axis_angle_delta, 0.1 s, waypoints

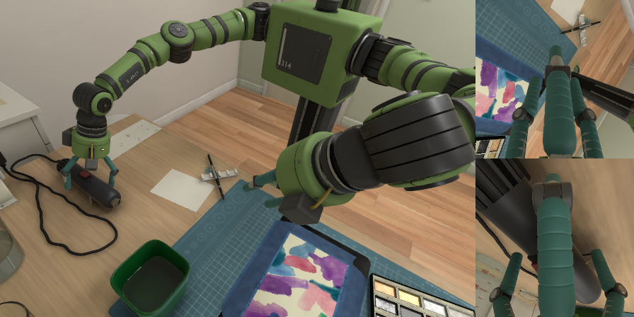R 707 -213 22, 31 0 -95, -94 -17 -31, 99. L 559 232 249, -8 -60 -80, -11 -79 60, 38. Camera 801 376 544, -58 -49 -65, -69 71 8

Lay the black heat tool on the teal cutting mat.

right position: -0.1 0.0 0.0; rotation: 0.18 0.00 0.98 0.2; gripper: 6.0
left position: -0.1 -0.1 -0.1; rotation: 0.92 -0.24 0.32 0.2; gripper: 0.0
